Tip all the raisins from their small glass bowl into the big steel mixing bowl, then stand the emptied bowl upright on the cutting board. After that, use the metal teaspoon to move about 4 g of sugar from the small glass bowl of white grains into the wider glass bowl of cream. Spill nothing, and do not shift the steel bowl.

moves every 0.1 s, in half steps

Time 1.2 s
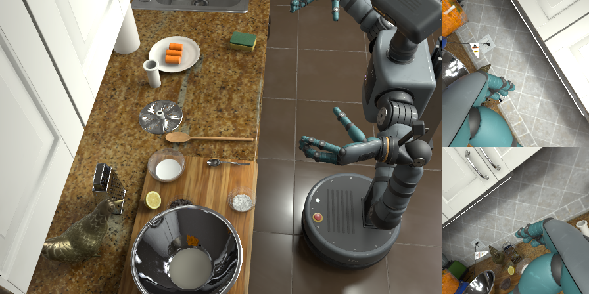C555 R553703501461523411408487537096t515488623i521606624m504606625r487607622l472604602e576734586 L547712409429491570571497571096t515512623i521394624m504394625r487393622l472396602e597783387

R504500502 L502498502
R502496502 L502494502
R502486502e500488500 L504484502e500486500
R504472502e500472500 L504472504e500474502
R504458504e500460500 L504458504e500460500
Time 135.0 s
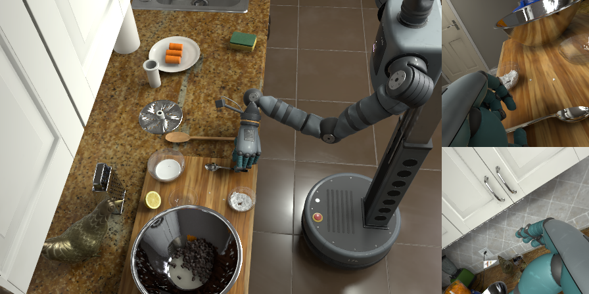C555 R552671502461523411408488537096t515488623i521606624m504606625r487607622l472604602e576701585 L496803440471591470490529595017t517479607i518436608m507457573r490460569l479460560e570778455

L506436498488512499500t500493500m500500501r500500498
L504452498480520497500t500492500r500500498
L502466500476524498500
L502474500476526498500
L504476500476526498500
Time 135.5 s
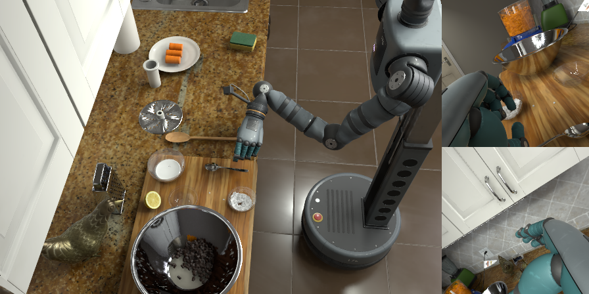C555 R553670502461523411408487537096t515488623i521606624m504606625r487607622l472604602e576701585 L496790440466584459510547588008t517470607i518436608m507457574r490460567l479460560e572779450

L504476500476526498500
L504476502476526500500e510504465
L504476502476524500500
L504476500476524498500
L504476500476526498500
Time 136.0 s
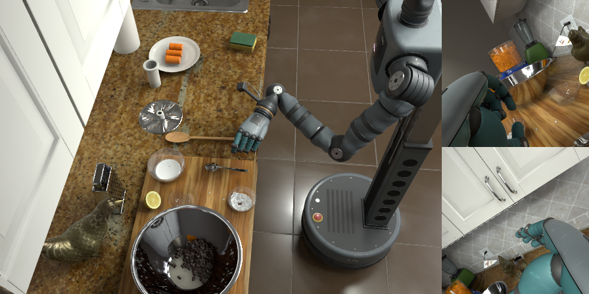C555 R553670502461523411408487537096t515488623i521606624m504606625r487607622l472604602e576701585 L497782440456574450531565569008t517470607i518436608m507457574r490460567l479460560e576781441

L504476500476526498500e520510475
L504476500476526498500e522510476
L504478500478524497500
L504480500482520499500
L504486500488514499500
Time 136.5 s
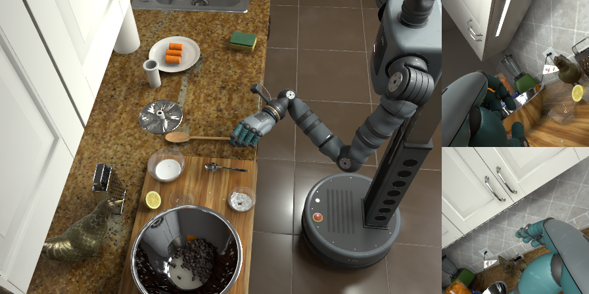C555 R553670501461523411408487537096t515488623i521606624m504606625r487607622l472604602e576701585 L497776440446565446545576547008t517470607i518436608m507457574r490460567l479460560e581782432

hold
hold
hold
hold
hold
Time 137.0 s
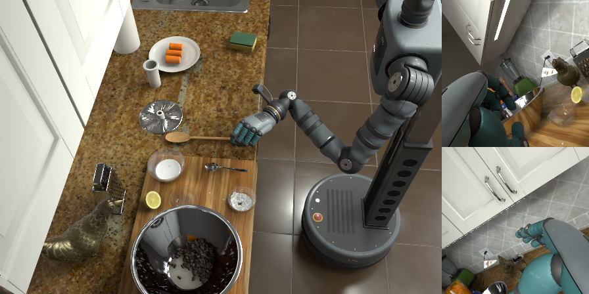C555 R553670501461523411408487537096t515488623i521606624m504606625r487607622l472604602e576701585 L497776440446564446546576545008t517470607i518436608m507457574r490460567l479460560e581782431

L502500498
hold
hold
L502498498
hold
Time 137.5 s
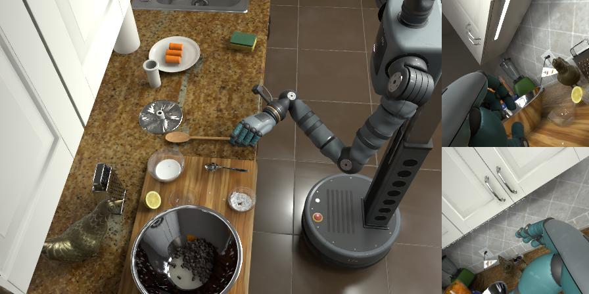C555 R553670501461523411408487537096t515488623i521606624m504606625r487607622l472604602e576701585 L497776440446565446546576545008t517470607i518436608m507457574r490460567l479460560e581782431

hold
L502500500
hold
hold
hold
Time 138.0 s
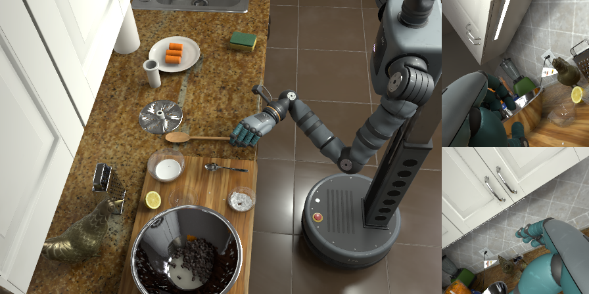C555 R553670501461523411408487537096t515488623i521606624m504606625r487607622l472604602e576701585 L496776440446564446546576545008t517470607i518436608m507457574r490460567l479460560e581782431

hold
hold
hold
hold
hold
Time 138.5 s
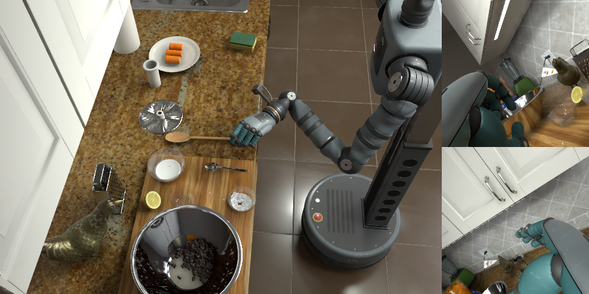C555 R553670501461523411408487537096t515488623i521606624m504606625r487607622l472604602e576701585 L497776440446565446546576545008t517470607i518436608m507457574r490460567l479460560e581782431

done
